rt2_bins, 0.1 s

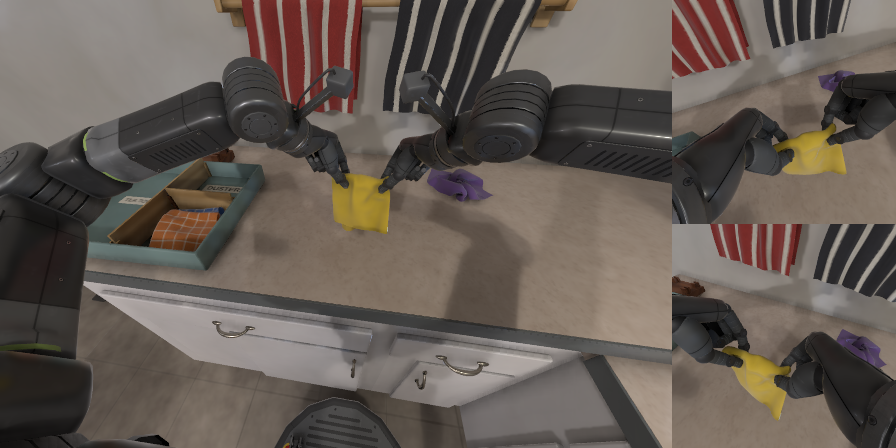R 476 -29 176, 0 48 -88, 100 -1 0, 0, tips 15 39 124, 16 55 125, 6 45 63, -10 43 56, -22 42 51. L 478 51 177, -1 -44 -90, -100 0 1, 0, tips 18 -41 123, 20 -57 125, 6 -45 63, -10 -43 56, -22 -42 51. Base. Head 8 42. Camera 92 12 430, 71 10 -69, 14 -99 0

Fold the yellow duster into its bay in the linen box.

0 128 128 128 128 128 128 255 128 128 128 128 128 128 128 128 128 128 128 128 128 128 128 128 128 128 128 128 128 255 128 128 128 128 128 128 128 128 128 128 128 128 128 128 128 128 128 128 128 128
